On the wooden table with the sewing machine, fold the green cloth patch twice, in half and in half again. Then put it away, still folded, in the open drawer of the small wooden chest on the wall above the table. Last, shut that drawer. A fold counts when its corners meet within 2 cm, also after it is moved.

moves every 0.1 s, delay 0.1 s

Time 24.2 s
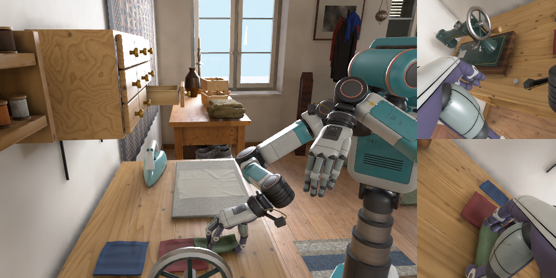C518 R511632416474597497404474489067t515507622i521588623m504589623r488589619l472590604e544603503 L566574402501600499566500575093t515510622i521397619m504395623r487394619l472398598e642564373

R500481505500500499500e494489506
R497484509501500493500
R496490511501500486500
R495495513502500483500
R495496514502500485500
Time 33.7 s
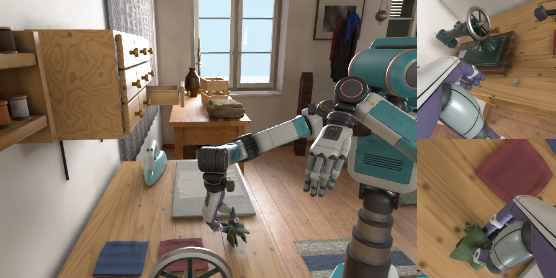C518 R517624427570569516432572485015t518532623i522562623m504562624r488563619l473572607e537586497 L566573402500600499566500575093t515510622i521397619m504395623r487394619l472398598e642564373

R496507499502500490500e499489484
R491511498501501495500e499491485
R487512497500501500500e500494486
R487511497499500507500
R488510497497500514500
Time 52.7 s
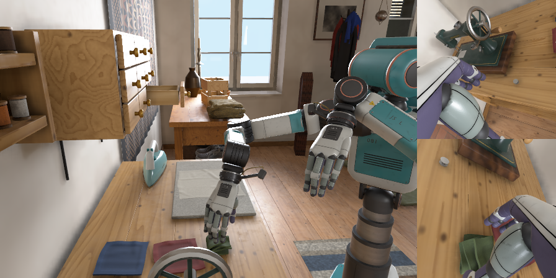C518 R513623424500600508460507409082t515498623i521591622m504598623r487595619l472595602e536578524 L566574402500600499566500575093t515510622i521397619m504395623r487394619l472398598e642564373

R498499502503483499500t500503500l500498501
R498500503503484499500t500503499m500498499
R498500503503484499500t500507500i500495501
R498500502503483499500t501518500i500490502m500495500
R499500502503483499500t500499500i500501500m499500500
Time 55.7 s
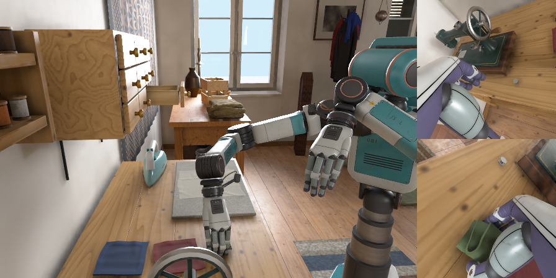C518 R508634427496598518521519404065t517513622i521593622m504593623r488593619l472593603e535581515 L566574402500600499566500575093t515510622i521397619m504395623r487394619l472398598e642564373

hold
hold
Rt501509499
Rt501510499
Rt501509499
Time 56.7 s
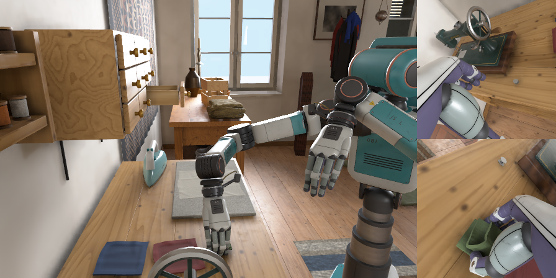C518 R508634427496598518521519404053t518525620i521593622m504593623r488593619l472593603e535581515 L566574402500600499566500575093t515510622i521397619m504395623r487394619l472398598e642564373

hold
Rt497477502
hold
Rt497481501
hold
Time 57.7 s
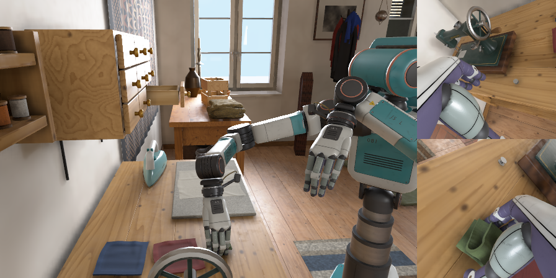C518 R508634427496598518521519404076t515502622i521593622m504593623r488593619l472593603e535581515 L566574402500600499566500575093t515510622i521397619m504395623r487394619l472398598e642564373

R502491500
R502481499
R502476498
R502478497500502500500
R501486497499508500500
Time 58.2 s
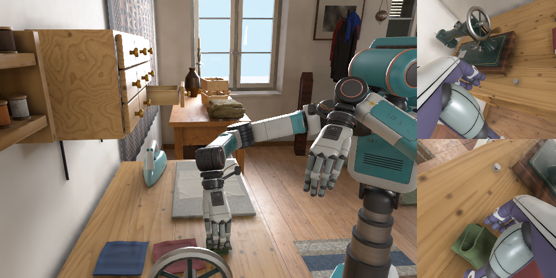C518 R509625426496598518520519404076t515502622i521593622m503593623r488593619l472593603e535579514 L566574402500600499566500575093t515510622i521397619m504395623r487394619l472398598e642564373

R501494498498513501500
R501498499498516501500
R501499499498518501500
R502499499498518502500
R502500499498518502500e500496507
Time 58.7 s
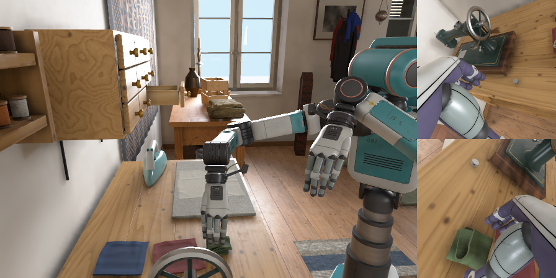C518 R508623425499599515490515402076t515502622i521593622m503593623r488593619l472593603e535578518 L566574402501600500566500575093t515510622i521397619m504395623r487394619l472398598e642564373

R501500499498518501500
R501499499498517501500
R502500499498517501500
R502500499498518502500
R501501499498518502500
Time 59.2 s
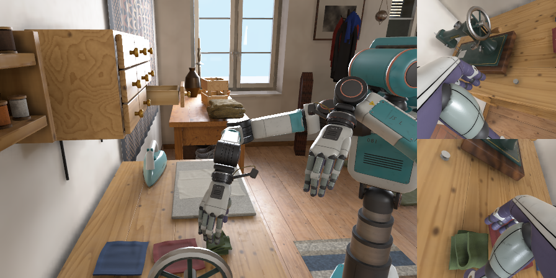C518 R508623424501599511457511410076t515502622i521593622m503593623r488593619l472593603e535577521 L566574402501600499566500575093t515510622i521397619m504395623r487394619l472398598e642564373

R501501498497517501500
R502501498497517501500
R502500498498518501500
R502500498498518501500
R501501498498518502500
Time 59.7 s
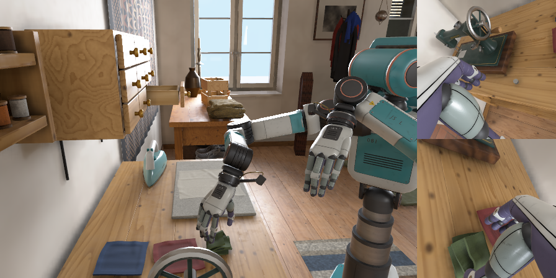C518 R508624423502600506429506430076t515502622i521593622m503593623r488593619l472593603e535579519 L566574402500600500566500575093t515510622i521397619m504395623r487394619l472398598e642564373

R501501498498517502500
R502500498498517501500
R502500499498518501500
R502501498498518501500
R501501498498517501500
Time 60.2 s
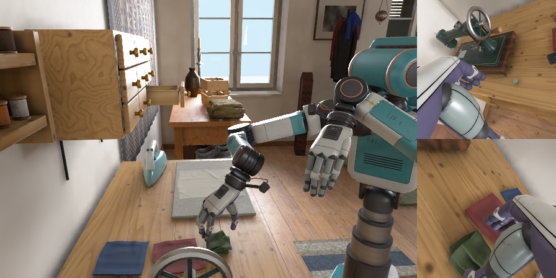C518 R508624422501600501409501458076t515502622i521593622m503593623r488593619l472593603e536582514 L566574402500600499566500575093t515510622i521397619m504395623r487394619l472398598e642564373

R502501498499516501500
R502501500500510501500
R502500500500503501500
hold
hold
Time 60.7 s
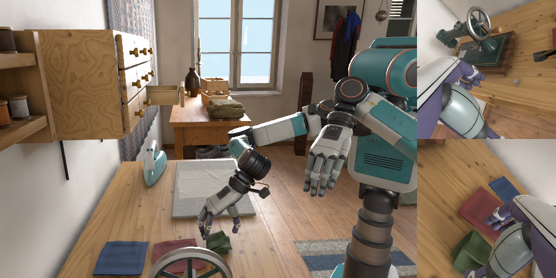C518 R508624421500600500404500472076t515502622i521593622m503593623r488593619l472593603e536584511 L566574402500600499566500575093t515510622i521397619m504395623r487394619l472398598e642564373

R501507499t500499500i500502500m501501500r500502500l500501500
R501514499t500498499m501502500l500502499e501502503
R501516499t500498500r500502500
R500513500i500501500
R502514500
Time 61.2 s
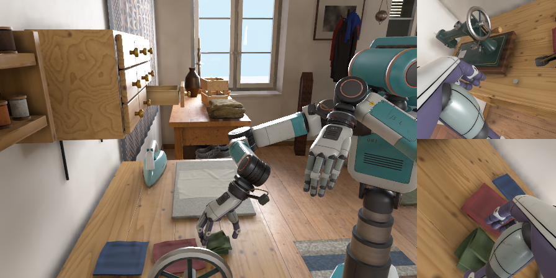C518 R508630421500600500404500472080t515500622i521594622m504595623r488595619l472595602e536585511 L566574402500600499566500575093t515510622i521397619m504395623r487394619l472398598e642563373

R502514500
R502514500
R501512500
R502507500
R502502500
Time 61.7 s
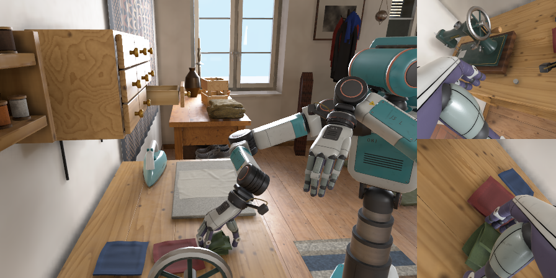C518 R508636421500600500404500472080t515500622i521595622m504595623r488596619l472595602e537587511 L566574402501600500566500575093t515510622i521397619m504395623r487394619l472398598e642563373

hold
hold
Rt502508501
hold
Rt501507501
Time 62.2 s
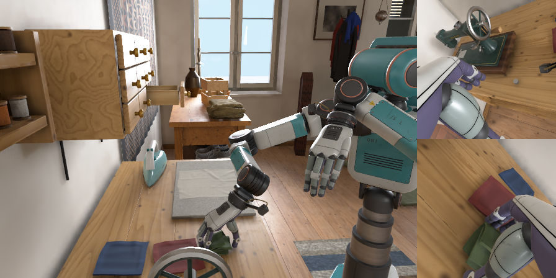C518 R508636421500600500404500472077t515503623i521595622m504595623r488596619l472595602e537587511 L566574402500600499566500575093t515510622i521397619m504395623r487394619l472398598e642563373

hold
hold
hold
hold
hold
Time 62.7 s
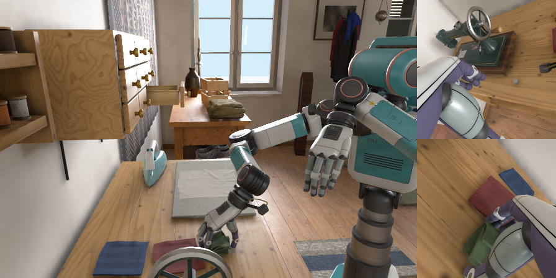C518 R508636421500600500404500472075t516505623i521595622m504595623r488596619l472595602e537587511 L566574402500600499566500575093t515510622i521397619m504395623r487394619l472398598e642563373

hold
R501501500500500499500
R501500500501500497500
R500499499501500497500
R501498499501500497500t500502500
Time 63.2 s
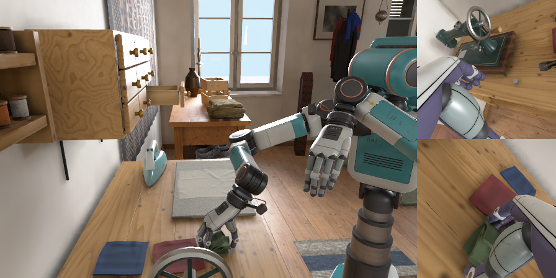C518 R507636421504600501404504472073t516507623i521595622m504595623r488596619l472595602e537587510 L566574402501600500566500575093t515510622i521397619m504395623r487394619l472398598e642563373

hold
R501499500
hold
hold
hold
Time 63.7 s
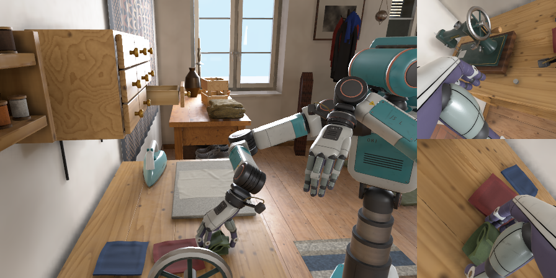C518 R507636421505600501404506472072t516508623i521595622m504595623r488596619l472595602e537587510 L566574402500600499566500575093t515510622i521397619m504395623r487394619l472398598e642563373

Rt499493499
Rt499491499
Rt499491499
hold
hold
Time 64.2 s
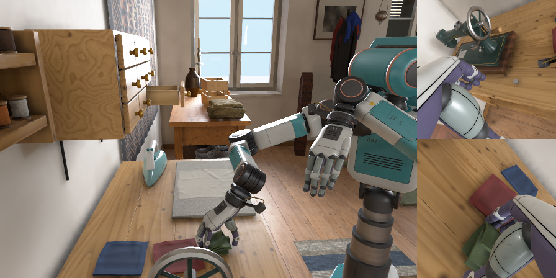C518 R507636421505600501404505472081t515499622i521595622m504595623r488596619l472595602e537587510 L566574402500600499566500575093t515510622i521397619m504395623r487394619l472398598e642563373

hold
hold
hold
hold
R502492500
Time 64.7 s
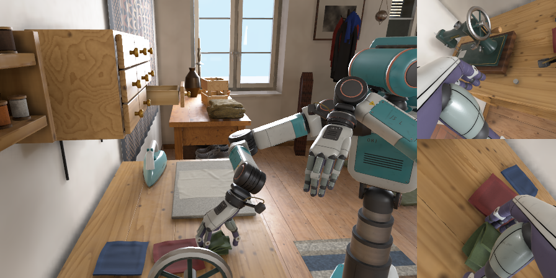C518 R507636421505600501404505472082t515498622i521595622m504595623r488596619l472595602e537587510 L566574402500600499566500575093t515510622i521397619m504395623r487394619l472398598e642563373

R502484500
R501480501
R499481504500501501500
R497482508499504503500
R496483511499506505500
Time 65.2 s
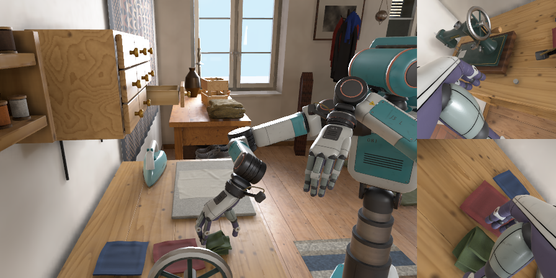C518 R506626423503600500403503475082t515498622i521595622m504595623r488596619l472595602e536584511 L566574402501600500566500575093t515510622i521397619m504395623r487394619l472398598e642563373

R497489508499505504500
R500497503
hold
hold
Ri500494501
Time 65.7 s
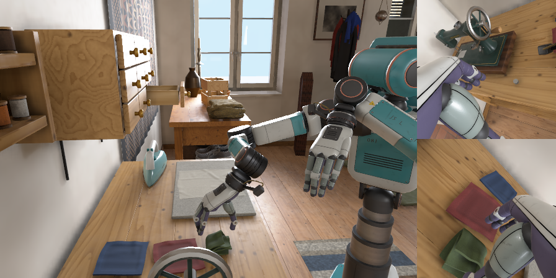C518 R505623425500600499402500479082t515498622i521595622m504595623r488596619l472595602e536583513 L566574402501600500566500575093t515510622i521397619m504395623r487394619l472398598e642563373

Ri500486502
Ri501486502
Ri500486501
Ri500488500
Ri500493500
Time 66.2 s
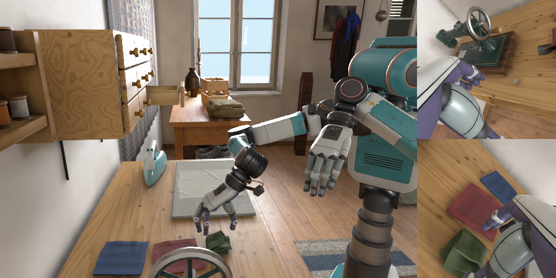C518 R505623425500600500402500479072t515498622i521575624m504595623r488596619l472595602e536583513 L566574402500600499566500575093t515510622i521397619m504395623r487394619l472398598e642563373

Ri500495500
Ri500497499
Ri500499500
hold
Ri500499500
